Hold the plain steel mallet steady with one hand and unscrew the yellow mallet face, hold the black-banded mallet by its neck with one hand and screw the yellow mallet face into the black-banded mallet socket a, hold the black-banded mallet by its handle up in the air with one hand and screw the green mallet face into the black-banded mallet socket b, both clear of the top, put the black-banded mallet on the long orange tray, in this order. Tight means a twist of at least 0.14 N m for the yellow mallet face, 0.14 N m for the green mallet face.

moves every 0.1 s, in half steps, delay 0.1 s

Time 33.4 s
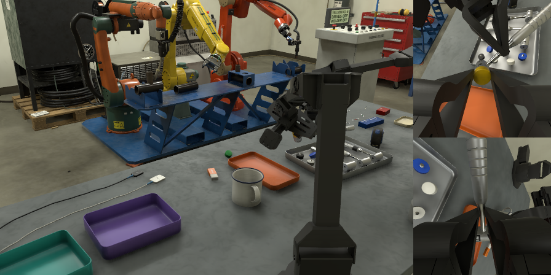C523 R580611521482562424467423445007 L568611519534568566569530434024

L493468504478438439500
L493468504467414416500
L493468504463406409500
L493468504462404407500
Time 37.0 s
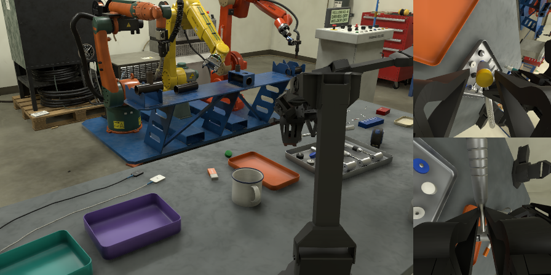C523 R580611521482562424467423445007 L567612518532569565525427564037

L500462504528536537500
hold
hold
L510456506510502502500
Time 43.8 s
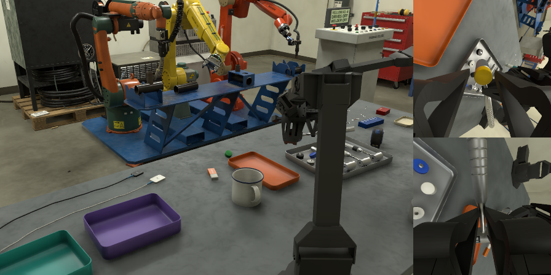C523 R580611521482562424467423445007 L568611519532568566530427561037

L502470504525538537500
hold
L503470501
L501468502
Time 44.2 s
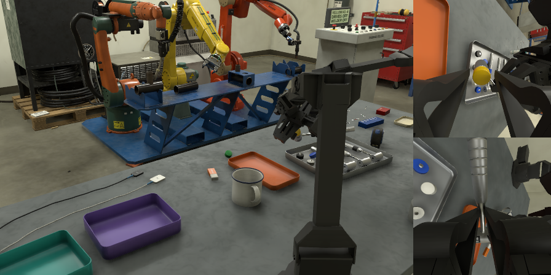C523 R580611521482562424467423445007 L569610519532568566558431542037

L497462504
L496454504509498500463
L494452505
hold
hold
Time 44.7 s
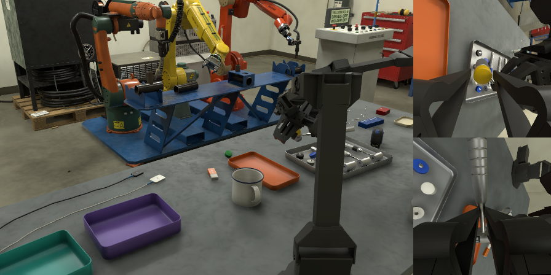C523 R580611521482562424467423445007 L569611519532568566559431543028

hold
hold
L495452507508494494500
L496458506495466467500
L498464505478434435500
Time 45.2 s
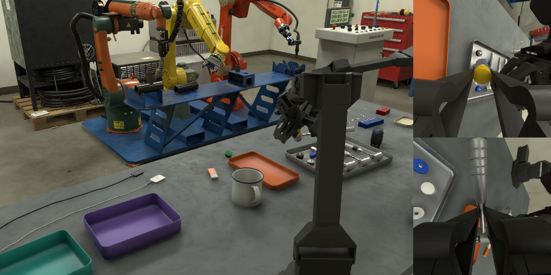C523 R580611521482562424467423445007 L569611519532568566558431543024

L498466505464410411500
L498466505459400402500
L498466505458396398500
L498466505458396398500
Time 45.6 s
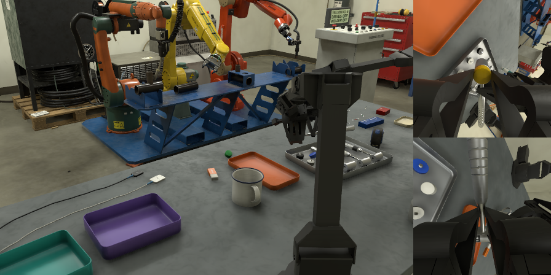C523 R580611521482562424467423445007 L569611518532569565491434574024

L499466507459398400500
L499464507459398400500
L499464507458398398500
L501464506459398397500
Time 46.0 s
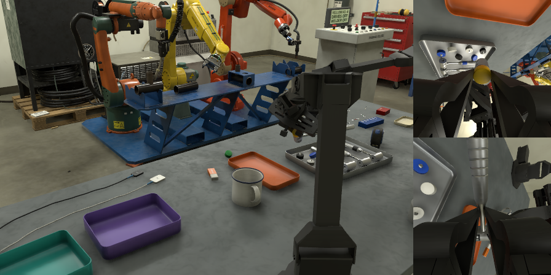C523 R580611521482562424467423445007 L569611518532569565421481559024

L501466506459396397500
L502466508459396397500
L502466508459396395500
L504466507459396395500
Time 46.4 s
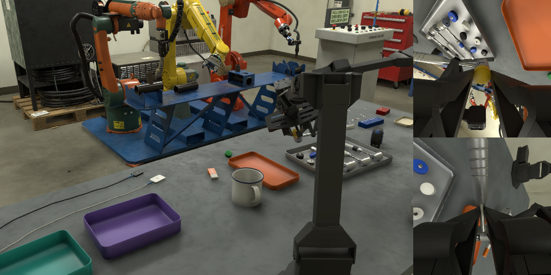C523 R580611520482562424467423445007 L568611518532569565407535509024

L504466507459396395500
L505466506459396395500
L505466506459398395500
L505466506459398395500
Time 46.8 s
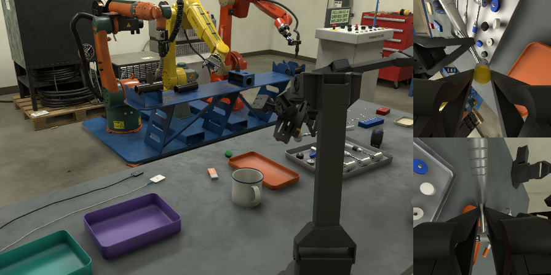C523 R580611520482562424467423445007 L568610518532569565464573441024

L505466506459396395500
L505468506459396395500
L504468504459396395500
L506468504459396395500
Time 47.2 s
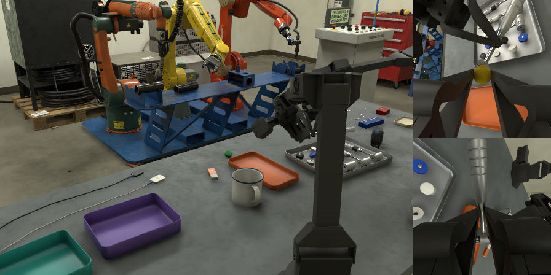C523 R580611521482562424467423445007 L568610519533568565546549426024

L506468504459396395500
L506466504458398398500
L505466502458398398500
L504466503460404404513
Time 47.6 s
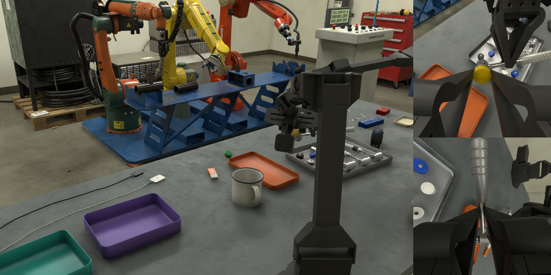C523 R580611521482562424467423445007 L568610519533568566593488466024

L504466503475432432500
L504466503490462462500
hold
L504466503510502502500
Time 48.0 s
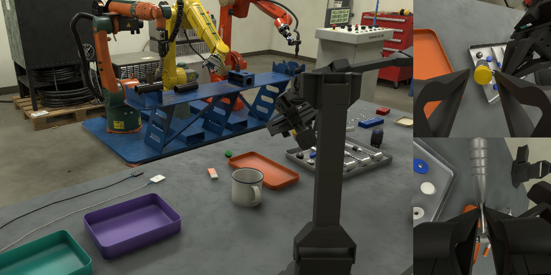C523 R580611521482562424467423445007 L568610519532568566588452506037

L504466503523532533500
L504466503540566565500
L505466502549590589500
L505466502554600598500
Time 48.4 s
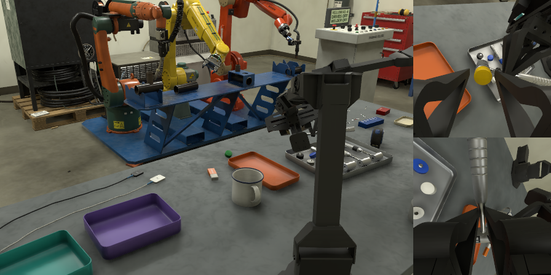C523 R580611521482562424467423445007 L568610519532568566594472482037

L504466503555602600500
L504464503558604601500
L504464503558604601500
L502464504558602601500
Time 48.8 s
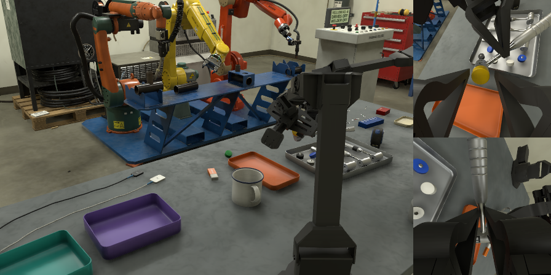C523 R580611521482562424467423445007 L568611518533568565565534432037

L500466504558602601500
L500464504558602603500
L500464504558604603500
L500464504558602603500
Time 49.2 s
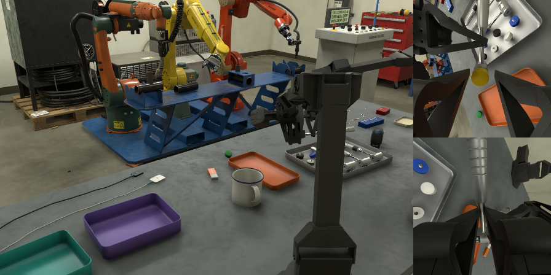C523 R580611521482562424467423445007 L568611518533568565487572431037

L500464504557604604500
L498464505557602604500
L501462506557604604500
L502460508558604603500
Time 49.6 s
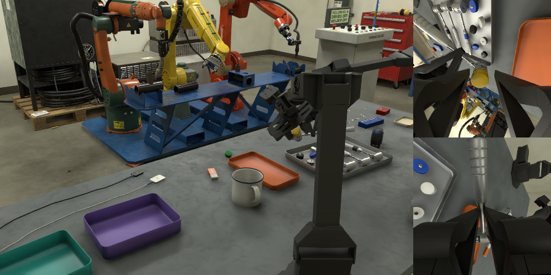C523 R580611521482562424467423445007 L568611518533569565419556481037

L502460508558604603500
L503460510558604601500
L503460510558604603500
L504460509560604602500
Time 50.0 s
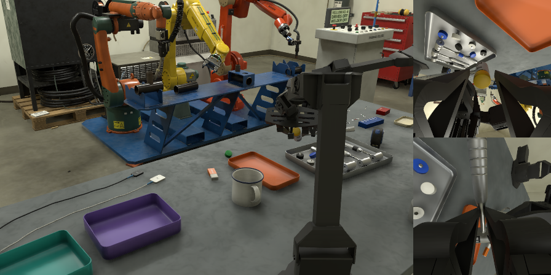C523 R580611521482562424467423445007 L568611518532569564411499545037

L504460509560604602500
L505460506558604601500
L504462504558602601500
L504464504558604601500
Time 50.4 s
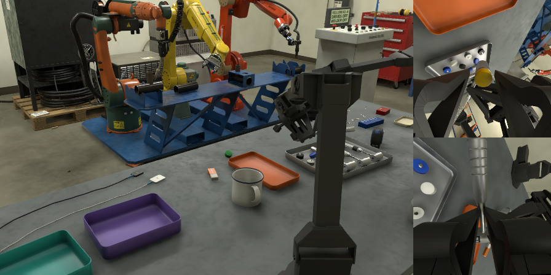C523 R580611521482562424467423445007 L568611518532569565460447575037

L504462504558604601500
L504464504555598596500
L503464505541568569500
L503466505525536537500
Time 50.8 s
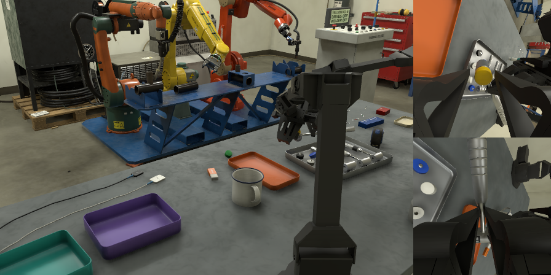C523 R580611521482562424467423445007 L568610519532568566549429551037

hold
hold
L507456505510504502500
L511448504512504501463
L512446505
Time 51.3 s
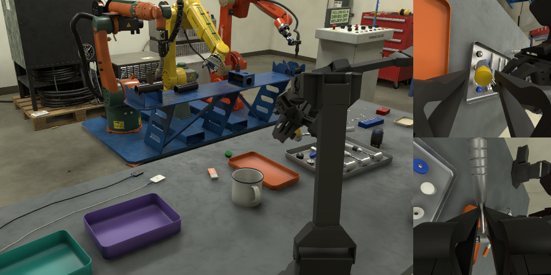C523 R580611521482562424467423445007 L568610519532568566559432543037

hold
hold
hold
hold
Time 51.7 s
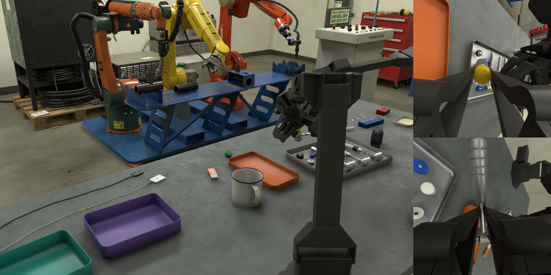C523 R580611521482562424467423445007 L568610518532568565560432542024

L506450508509496496500
L504456507495468469500
L504462507479436437500
L503462505467410412500
L503462505461400401500
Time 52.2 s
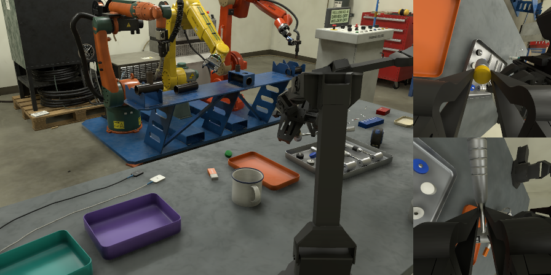C523 R580611521482562424467423445007 L568610518532569565534427560023

L503462505459398400500
L502462504459398400500
L500462504459398400500
L501460506460398399500
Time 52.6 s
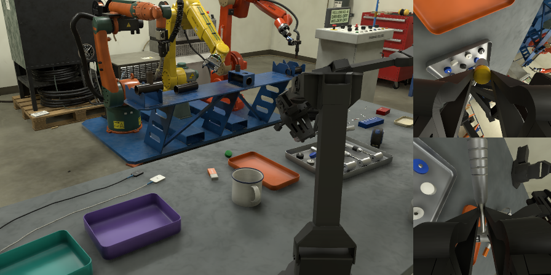C523 R580611521482562424467423445007 L568610518532569565453452574023

L501460506460398399500
L502460508459398397500
L502460508459398397500
L502460508459398397500
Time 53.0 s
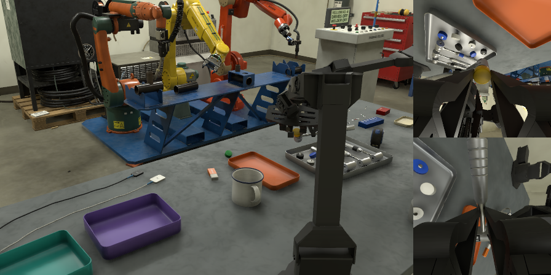C523 R580611520482562424467423445007 L568610518532569565407511534023

L502460508459396397500
L504462509459396397500
L504462509459396397500
L504462509461396396500
